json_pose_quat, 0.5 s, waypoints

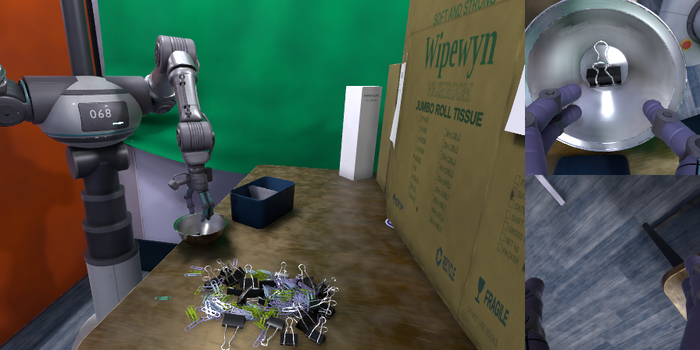R 358 -319 229, 0 0 -100, 0 100 0, 83, tips 0 -50 96, 8 49 97, -8 49 97. L 377 87 70, 0 0 -100, -100 -8 0, 38, tips 0 25 96, 8 -24 97, -8 -24 97. Camera 948 -249 361, -70 65 -30, 68 73 1
{"right": {"position": [0.358, -0.319, 0.229], "rotation": [0.000, 0.000, -1.000, 0.000], "gripper": 0.083, "thumb": [0.000, -0.050, 0.096], "index": [0.008, 0.049, 0.097], "middle": [-0.008, 0.049, 0.097]}, "left": {"position": [0.377, 0.087, 0.070], "rotation": [0.002, 0.735, -0.678, -0.001], "gripper": 0.038, "thumb": [0.000, 0.025, 0.096], "index": [0.008, -0.024, 0.097], "middle": [-0.008, -0.024, 0.097]}}

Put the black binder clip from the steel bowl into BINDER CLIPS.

{"left": {"position": [0.383, 0.086, 0.013], "rotation": [-0.001, 0.738, -0.674, 0.001], "thumb": [0.000, 0.026, 0.096]}}
